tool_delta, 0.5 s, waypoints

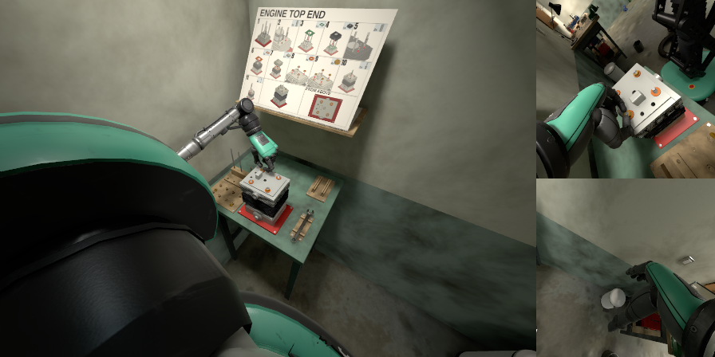R 576 148 -108, 0 100 0, 68 0 73, 96, tips 15 -12 123, 21 106 124, 4 106 125, -13 107 122, -28 104 102. L -20 452 495, 0 100 1, -72 0 69, 1, tips 18 -34 106, 18 -57 108, 6 -44 65, -10 -41 58, -21 -41 52. Base. Head 43 45. Camera 641, 0 71 70, 100 1 0

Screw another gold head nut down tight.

R501500500 L501499501500500538499t500495498i501506497m500499498r499499499l500500499 B500500500
